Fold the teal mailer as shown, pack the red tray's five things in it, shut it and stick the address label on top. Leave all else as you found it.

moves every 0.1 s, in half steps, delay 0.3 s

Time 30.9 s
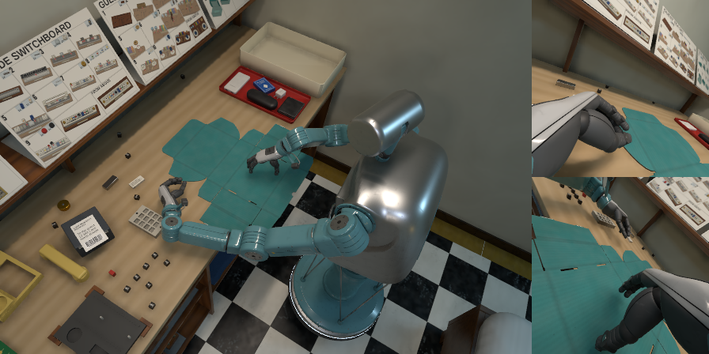C555 R517794464499600500400499507084t516497624i521596625m504596625e590781505 L440788443544534583588503452004t515463624i521444625m504443626e510771377

R505516498509500514500m500502500 L497502501
R508514497512500520500t500501501m500502501
R508514497512500520500t500502501m500503501
R507514499512500520500
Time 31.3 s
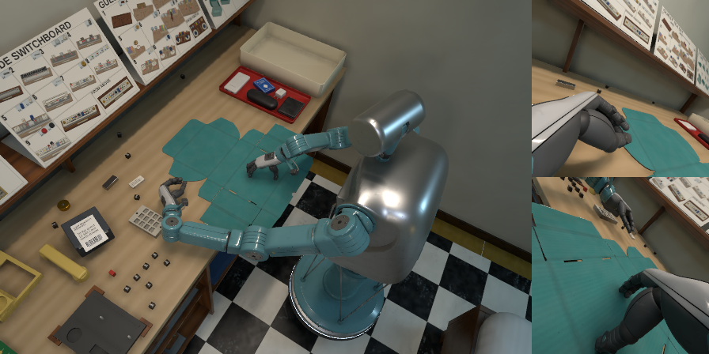C555 R516800464496600501400496508084t515496624i521596625m504595625e593783505 L441788443544534583588503452004t515463624i521444625m504443626e510771377

R507514499512500520500t500502500m501503501 L499504502
R507514499512500520500 L505524512497498501500
R504512500511498519500m501503500 L511542523495496502500
R502512501507498513500 L518540536
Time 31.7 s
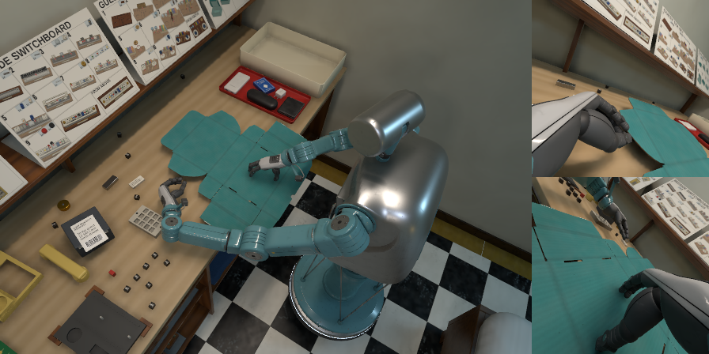C555 R517800463484598509402483508084t515497625i521596625m504595625e597785505 L440788443544534583588503452004t515463624i521444625m504443626e510771377

L520528544
L522518549503502499500
L523512552504504497500
L525508553
